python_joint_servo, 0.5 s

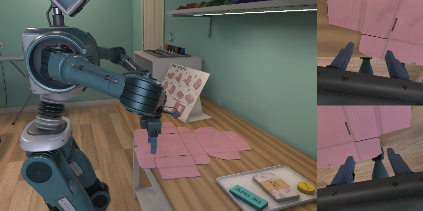R joints 80 49 -103 124 74 -74 80, 342 -160 86, -1 5 -100, -6 -100 -5, 69. L joints 73 50 -98 120 71 -75 69, 360 168 72, 0 -6 -100, -6 -100 6, 66. Torso joints 437. Base. Camera 182 -1023 530, 20 93 -31, 98 -20 1
right.servo_j([1.394, 0.858, -1.801, 2.160, 1.291, -1.287, 1.400])
right.gripper.move(0.069)
left.servo_j([1.282, 0.872, -1.704, 2.094, 1.240, -1.307, 1.206])
left.gripper.move(0.066)
torso.move(0.437)
base.move(0.000, 0.000, 0.000)

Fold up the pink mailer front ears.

right.servo_j([1.278, 0.814, -1.884, 2.052, 1.144, -1.161, 1.399])
right.gripper.move(0.066)
left.servo_j([1.201, 0.828, -1.778, 2.000, 1.136, -1.198, 1.205])
